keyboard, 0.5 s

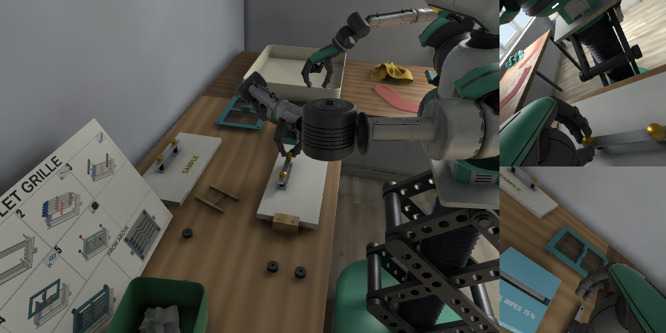R 232 484 1185, 0 100 1, -97 0 26, 34, tips 14 23 124, 24 71 126, 7 72 126, -10 40 66, -21 39 60. L 114 561 872, 1 100 1, -99 1 -12, 9, tips 16 -34 123, 23 -59 124, 6 -57 124, -10 -41 57, -21 -41 52. Camera 638, 0 57 82, 100 0 0

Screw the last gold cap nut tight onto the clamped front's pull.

L> e32 x9 thumb -1 0 0 middle 0 -2 1 ring 0 -2 -1 little 0 0 -1
